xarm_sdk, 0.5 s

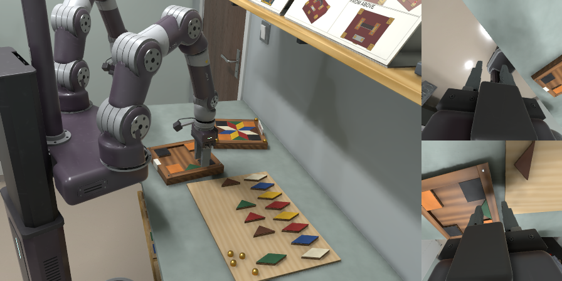R 381 -97 71, 0 0 -100, -22 -97 0, 43. L 325 371 159, 1 0 -100, 30 -95 1, 42. Base. Camera -314 -972 756, 56 67 -48, 79 -61 6
right.set_servo_cartesian([381.0, -97.3, 71.3, -179.8, 0.1, -12.9])
right.set_gripper_position(389)
left.set_servo_cartesian([324.7, 370.6, 159.2, 179.6, -0.6, 17.3])
left.set_gripper_position(379)
base.move(0.0, 0.0, 0.0)

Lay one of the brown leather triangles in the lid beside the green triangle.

right.set_servo_cartesian([427.1, -182.3, 50.9, -180.0, 0.0, -17.2])
left.set_servo_cartesian([325.5, 370.0, 159.2, 179.7, -0.7, 17.3])
base.move(-0.1, 0.2, 0.0)
